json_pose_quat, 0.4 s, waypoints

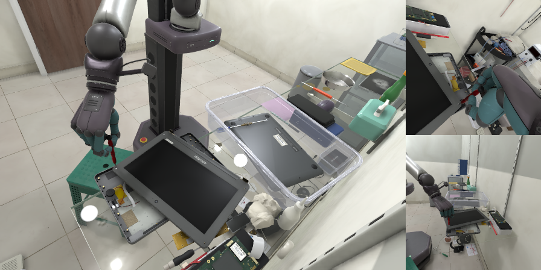R 509 -565 95, 11 2 -99, 63 -78 6, 1, tips 18 35 106, 19 55 108, 7 45 63, -11 44 56, -22 42 51. Camera 878 -664 503, -48 53 -70, 65 75 12
{"arm": {"position": [0.509, -0.565, 0.095], "rotation": [0.011, 0.941, 0.334, 0.057], "gripper": 0.001, "thumb": [0.018, 0.035, 0.106], "index": [0.019, 0.055, 0.108], "middle": [0.007, 0.045, 0.063], "ring": [-0.011, 0.044, 0.056], "little": [-0.022, 0.042, 0.051]}}

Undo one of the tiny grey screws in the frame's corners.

{"arm": {"position": [0.509, -0.566, 0.094], "rotation": [-0.002, 0.872, 0.486, 0.064], "gripper": 0.000, "thumb": [0.019, 0.040, 0.104], "index": [0.020, 0.050, 0.105]}}
